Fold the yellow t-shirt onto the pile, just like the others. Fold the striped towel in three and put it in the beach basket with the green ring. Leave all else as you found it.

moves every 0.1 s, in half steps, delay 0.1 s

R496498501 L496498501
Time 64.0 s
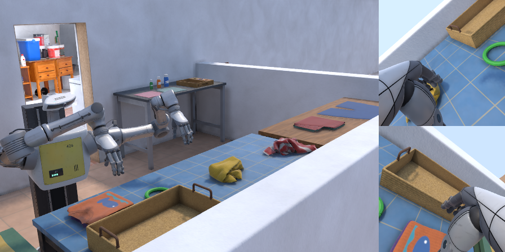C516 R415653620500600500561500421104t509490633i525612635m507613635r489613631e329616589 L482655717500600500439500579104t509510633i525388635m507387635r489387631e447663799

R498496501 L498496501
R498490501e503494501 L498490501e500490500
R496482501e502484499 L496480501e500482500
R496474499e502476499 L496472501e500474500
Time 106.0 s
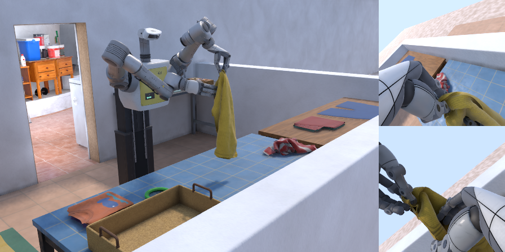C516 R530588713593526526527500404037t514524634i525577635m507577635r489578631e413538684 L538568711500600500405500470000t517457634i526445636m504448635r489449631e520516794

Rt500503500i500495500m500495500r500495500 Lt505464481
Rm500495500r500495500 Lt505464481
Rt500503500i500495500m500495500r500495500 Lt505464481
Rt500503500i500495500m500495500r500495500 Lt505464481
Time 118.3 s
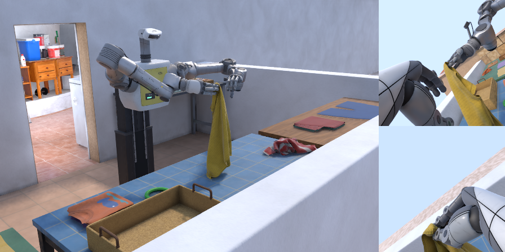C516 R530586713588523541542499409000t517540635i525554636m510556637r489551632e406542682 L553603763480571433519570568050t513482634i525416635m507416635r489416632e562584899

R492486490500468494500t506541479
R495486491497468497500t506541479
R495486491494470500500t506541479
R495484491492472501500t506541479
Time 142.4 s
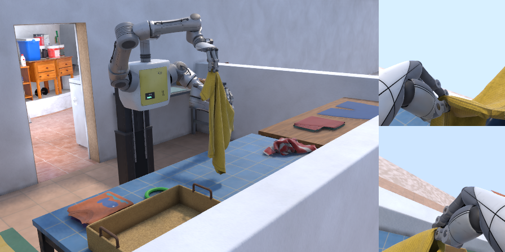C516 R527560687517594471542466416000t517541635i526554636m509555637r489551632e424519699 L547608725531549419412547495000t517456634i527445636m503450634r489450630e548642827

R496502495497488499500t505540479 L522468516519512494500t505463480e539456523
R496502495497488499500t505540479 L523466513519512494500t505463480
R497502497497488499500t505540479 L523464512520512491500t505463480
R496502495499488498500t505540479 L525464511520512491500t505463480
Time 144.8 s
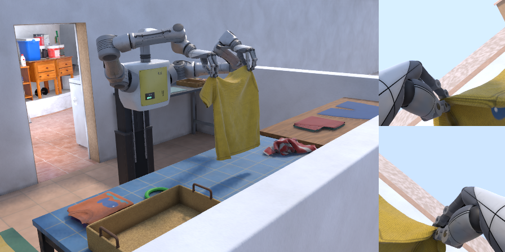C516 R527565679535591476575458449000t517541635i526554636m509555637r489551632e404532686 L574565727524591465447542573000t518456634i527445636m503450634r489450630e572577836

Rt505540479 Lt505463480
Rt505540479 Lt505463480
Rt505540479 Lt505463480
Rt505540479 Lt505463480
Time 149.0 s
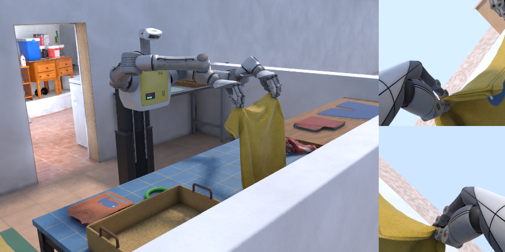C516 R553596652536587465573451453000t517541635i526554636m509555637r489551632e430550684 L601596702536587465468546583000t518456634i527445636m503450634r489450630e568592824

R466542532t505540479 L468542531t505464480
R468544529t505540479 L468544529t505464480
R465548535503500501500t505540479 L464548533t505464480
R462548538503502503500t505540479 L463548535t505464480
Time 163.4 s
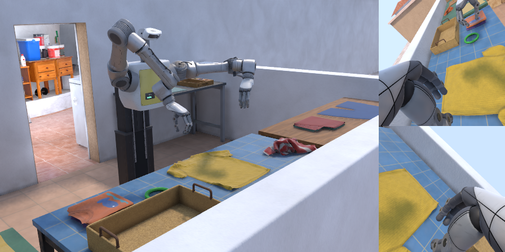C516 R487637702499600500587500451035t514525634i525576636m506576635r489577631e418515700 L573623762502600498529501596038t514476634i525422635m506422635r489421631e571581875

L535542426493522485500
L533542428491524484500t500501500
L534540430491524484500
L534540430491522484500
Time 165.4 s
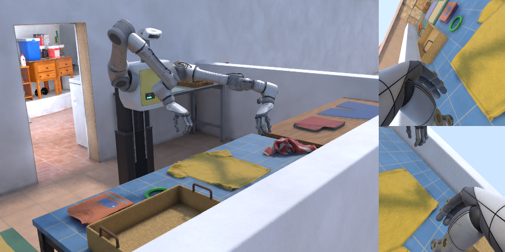C516 R487638701499600500587500451035t514525634i525576636m506576635r489577631e418515700 L596648719525594477570499572041t514478634i525420635m506421635r489420631e568599827

hold
R499498503502500499500
R499502511506502498500
R502506525510506499500
R507510540519508500500
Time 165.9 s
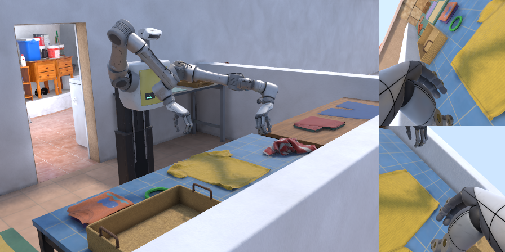C516 R487638703500600503587501450035t514525634i525576636m506576635r489577631e417516700 L596648719525594477570499572041t514478634i525420635m506421635r489420631e568599827

R513512559527512500500
R516512575535516499500
R519512593544520500500
R524508608552526500500e532530488
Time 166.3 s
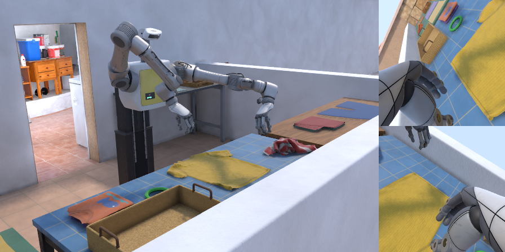C516 R491641717501597524581513443035t514525634i525576636m506576635r489577631e421518699 L596648719525594477570499572041t514478634i525420635m506421635r489420631e568599827

R531500620559530502500e532538483
R538490631566534504500e537542484
R547478638573538504500e541546485
R554464640580542506500e541554483
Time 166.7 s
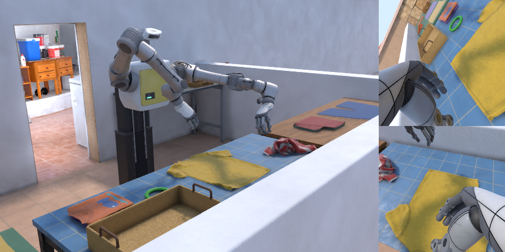C516 R499639745510577562566542438035t514525634i525576636m506576635r489577631e428525696 L596648719525594477570499572041t514478634i525420635m506421635r489420631e568599827

R560448640585548508500e540562481
R569432629588552511500e537572478
R577420614593556516500e533582472
R585412592597558521500
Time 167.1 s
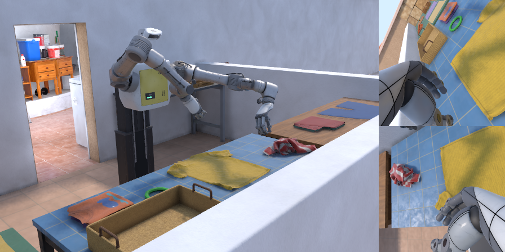C516 R512628771530538588545576452035t514525634i525576636m506576635r489577631e438534695 L596648719525594477570499572041t514478634i525420635m506421635r489420631e568599827

R589408568598562525500e529596474
R595412539600564529500e529596480
R598424510602566534500e528600483
R596436490603566540500e524606484
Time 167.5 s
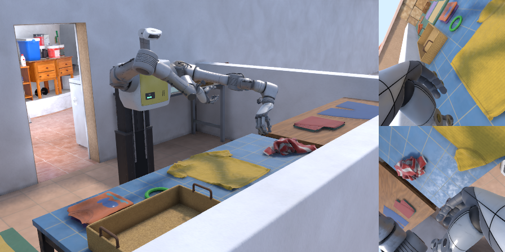C516 R534607785567487574516599502035t514525634i525576636m506576635r489577631e445550692 L596648719525594477570499572041t514478634i525420635m506421635r489420631e568599827

R589458469601566545500e522606489
R581482457598564548500e522604495
R574502455598564550500e524610503
R565524460598566555500e532614515 Le497498490
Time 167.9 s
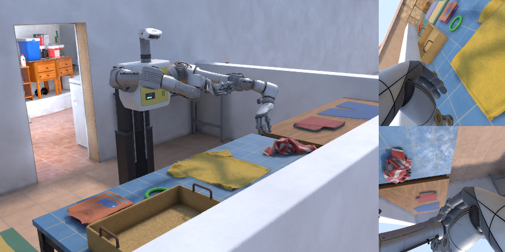C516 R557597776598484511503569572035t514525634i525576636m506576635r489577631e450568690 L596648719525594477570500572041t514478634i525420635m506421635r489420631e568600827

R551550469592566558500e536614526
R531566479587560562500e531606532
R508584493582554566500e524606534
R490586503575548568500e517594534
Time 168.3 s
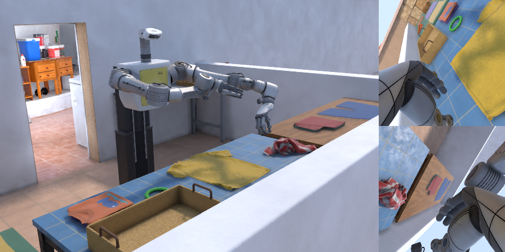C516 R567609769592527473521522595035t514525634i525576636m506577635r489577631e457590695 L596648719525594477570500572041t514478634i525420635m506421635r489420631e568599827

R475586512564542568500e516580535
R466582517555538566500e513564534
R459574522546534565500e512550532
R454562526538528559500e509542529
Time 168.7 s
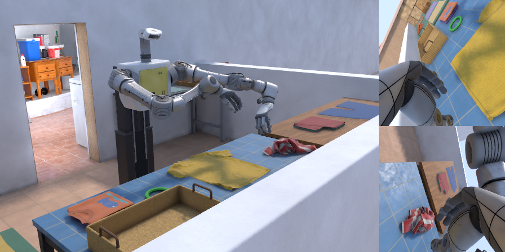C516 R560632772550584478552492585035t514525634i525576636m506577635r489577631e460607702 L596648719525594476570500572041t514478634i525420635m506421635r489420631e568599827

R452550528532522553500e508536525
R454536527527518546500e507530523
R461526523521514537500e504524518
R468516519515508527500e505516515
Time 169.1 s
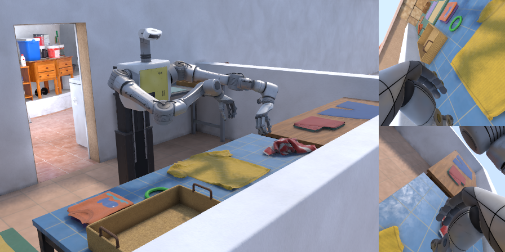C516 R550643778512599494567496574035t514525634i525576636m506577635r489577631e462615708 L596648719525594477570500572041t514478634i525420635m506421635r489420631e568599827

R477510514511504520500e503510510
R487502506506502511500e504504505
R494498502501502504500
hold
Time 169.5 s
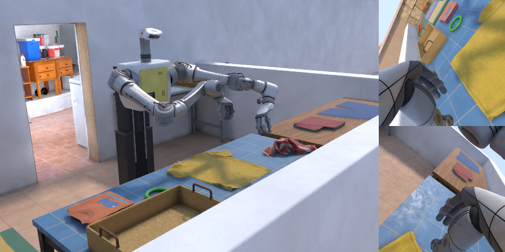C516 R546645781500600501570500572035t514525634i525576636m506577635r489577631e462618710 L596648719525594477570500572041t514478634i525420635m506421635r489420631e568599827

R496498501
hold
hold
hold
R497504499 L496502499
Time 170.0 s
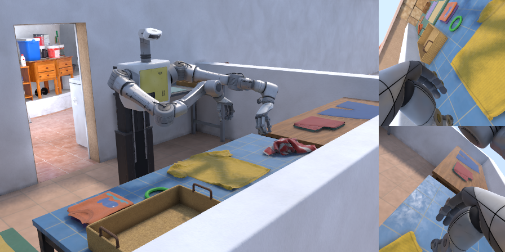C516 R545645781500600500570500572035t514525634i525576636m506577635r489577631e463618710 L596648719525594476570500572041t514478634i525420635m506421635r489420631e568599827

R497516499e501518502 L496514499e497520490
R496530499e501534502 L496530501e498538492
R496544501e501544502 L498544501e498548492
R498552501e499548503 L497552499e495550491
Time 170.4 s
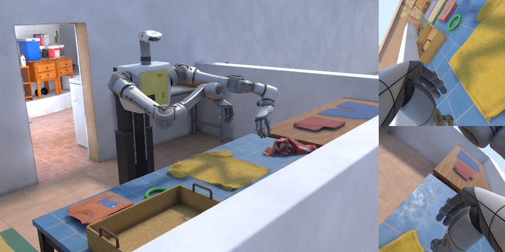C516 R545650781500600500570500572035t514525634i525576636m506577635r489577631e462622710 L596653719525594476570500572041t514478634i525420635m506421635r489420631e568603827

R497550499e499548503 L496550499e495550491
R496542499e500544500 L496540501e498546492
R496538501e502542499 L496538501e498544492
R496542501e501544502 L496542501e498546492
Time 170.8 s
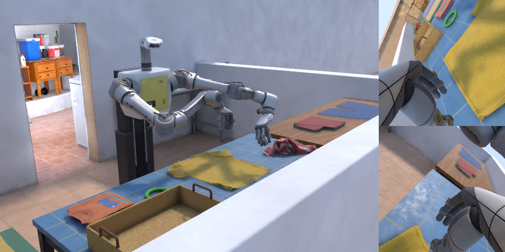C516 R545661781500600500570500572035t514525634i525576636m506577635r489577631e462632710 L596663719525594476570500572041t514478634i525420635m506421635r489420631e568613826

R498540501e501542502 L496540501e498544492
R497540499e501542502 L496538501e498544492
R497534499e502540499 L496534501e498542492
R496526499e504534499 L496526499e499536492
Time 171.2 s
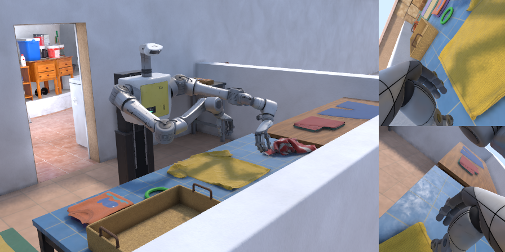C516 R546670781500600500570500572035t514525634i525576636m506577635r489577631e462641710 L596673719525594476570500572041t514478634i525420635m506421635r489420631e568622827

L497510499
hold
L496494501
hold
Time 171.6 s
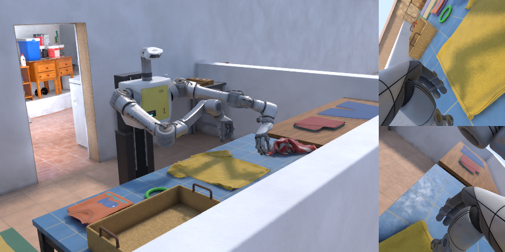C516 R546672781500600500570500572035t514525634i525576636m506577635r489577631e463645709 L597675719525594476570500572041t514478634i525420635m506421635r489420631e568627826

R498500501
R501502502i500501500 L498502501t500499500i500501500m500501500r500502500
R506524511t500497500i500504500m500503500r500503500 L498520501t500498500m501500500r500503500
R512548519 L496540501498500501500t501487498i500507499m500503500
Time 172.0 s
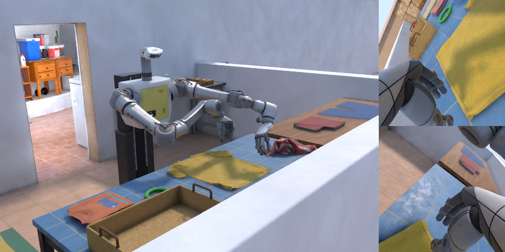C516 R546673781500600500570500572036t514525634i525576636m506577635r489577631e463646710 L596676719525594476570500572041t514478634i525421635m506421635r489421631e568627827

R518560524 L497554503t500498500i500502500m500502500
R519562525499500498500 L499556504t500492499i500504500m500503500
R517562526 L499554503t499505501i500498501m500500501
R516560524 L496552501
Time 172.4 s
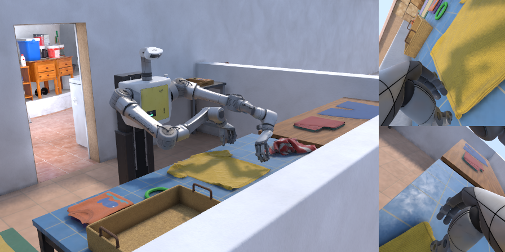C516 R550686786500600500570500572041t514522634i525580636m506579635r489580631e464651715 L597687720524594476570501572030t515471633i525425635m506424635r489423631e567633826

R511544515 L496540501m500499500
R502526506 L496524501
R496518501 L496516499
R496518499 L496516499
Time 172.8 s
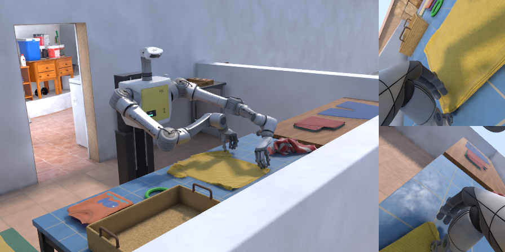C516 R552695789500600500570500572041t514522634i525580636m506579635r489580631e465656720 L597695720524594476570501572036t514475634i525423636m506423635r489423631e565637825

R497516499 L498516501
R498516501 L498516501
L496510501
R496502501
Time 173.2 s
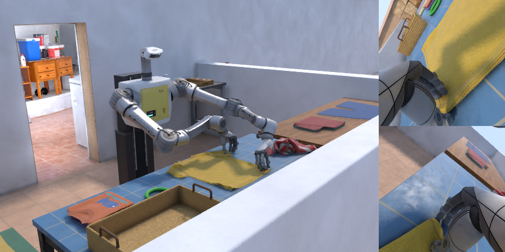C516 R552699789500600500570500572042t514522634i525580636m506579635r489580631e464658721 L596698719524594475570501572036t514475634i524424635m506423635r489423631e564639824

L499506503i501499500
hold
Rt500502500i500498500m500498500r500499500 Lt500498500i501501500m500501500r500501500
R497502499t501506500i500494500m500495500r500496500 L496506501t501495500i501504500m500505500r500505500
R497502497i500494500m500495500r500495500
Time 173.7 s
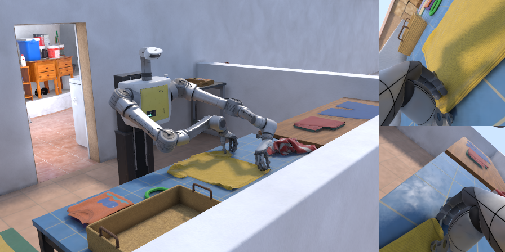C516 R552699789500600500570500572040t514522634i525579636m506578635r489579631e464658721 L597698719524594475570501572035t514474634i524424635m506423635r489423631e564640824

R495502497i500494500m500495500r500496500 L496506501t501496500i500504500m500505500r500505500
R495502497t501505500i500494500m500495500r500496500 L496506501t501496500i500503500m500505500r500505500
Ri500494500m500495500r500496500 L496506501i500503500m500505500r500505500
R495502497t501504500i500494500m500495500r500496500 L497506499t501496500i501503500m500505500r500505500
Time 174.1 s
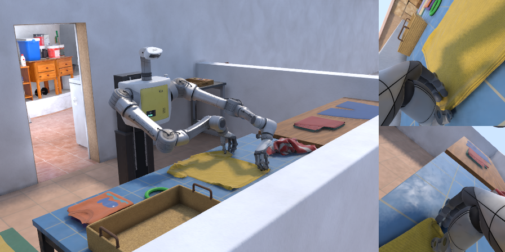C516 R552699788500600500570500572027t515528634i525571636m506572636r489574631e464658721 L596698719524594475570501572024t515469634i524428635m506430635r489430631e564640824

Rt501505500i500494500m500495500r500496500 Lt501496500i501503501m500505500r500505500
R495502497t501505500i500493500m500495500r500496500 L496506501i500503501m500505500r500505500
R495502497t501505500i500493500m500495500r500496500 L496506501t501496500i500503500m500505500r500505500
R497502497t501505500i500493500m500495500r500496500 L496506501t501496500i500505500m500505500r500505500
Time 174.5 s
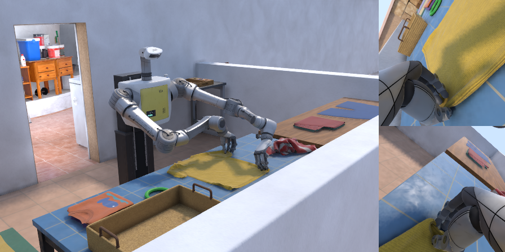C516 R551699788500600500570500572016t516532634i525563636m506565636r489568631e463658720 L596698718524594475570501572015t516465634i524432636m506437635r489436631e564640824

R497502497t501505500i500493499m500495500r500496500 L496506499i501505500m500505500r500505500e497496490
R494502496500500500500t501505500i499493499m500494500r500496500 Lt501496500m500505500r500505500
Rt501505500i499494499m500494500r500495500 L498506501t501496500i500505500m500505500r500505500
R495502497t501505500i500495499m500494500r500495500 Li500505500m500505500r500506500
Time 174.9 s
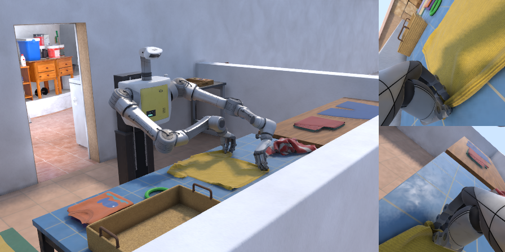C516 R551699787500600499570500572003t516537634i525555636m506559636r489563631e463658720 L595698718524594475570501572005t517460634i525437635m506443636r489442632e564639823

R495502497t501506500m500494500r500495500 L496506501t501496500i500505500m500505500r500506500
Rt501506500m500495500r500495500 L496506499t501496500i500505500m500504499
R495502497t501507499r500495500 Lt501495500i500505500m500504499
R494504496t502515495i497491497m500495497r500493500 L496506499i500499500
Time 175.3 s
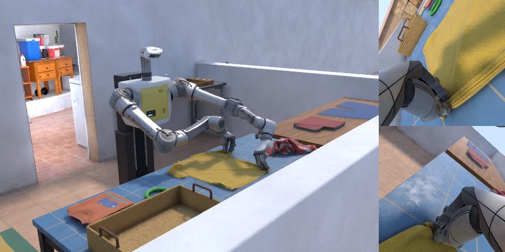C516 R551699787500600499570500572000t517540636i526554636m506554637r489557631e462658719 L595698718524594475570501572000t517459635i525443636m507446636r489449632e564639823

Rt504529488i494484493m500490494 Lt502484495i499507497m500507497
Rt505540479i492477489m499486492 L498508501t504470487i497515493m499511494
Rt505540479i491479489 Lt506459479i496521490m498515492
Rt505539479i491482490 Lt506459479
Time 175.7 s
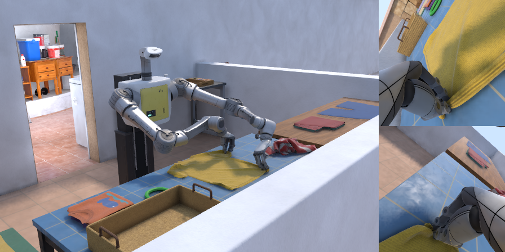C516 R550699787500600499570500572000t517542635i528551635m507554637r489551631e462658719 L595698717524594475570501572000t517458635i524444635m507446637r489449632e564639823

R498502501t505539480i492480490 Lt505460479
Rt505538480 Lt505460479
Rt505538480 Lt505460479i496521490
Rt505538480i493478489 Lt505460479
R497492499502500499500t505538480 L498504501503500497500t505460479
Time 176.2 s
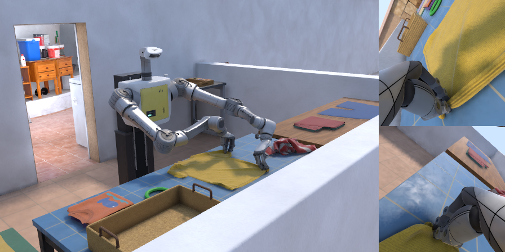C516 R550699787500600499570500572000t517543635i526553635m507554637r489551631e462658719 L595698717524594475570501572000t517458635i524444635m508446637r489449632e564639823

R494472494507500496500t505538480 L496496499506500494500t506459479m497514492
R488452489510500492500t505538480 L493488498510498492500t506459479
R482444485511500490500t505538480 L490480495511498490500t506459479
R479444480510500491500t505538480 L487474492511500488500t505460479
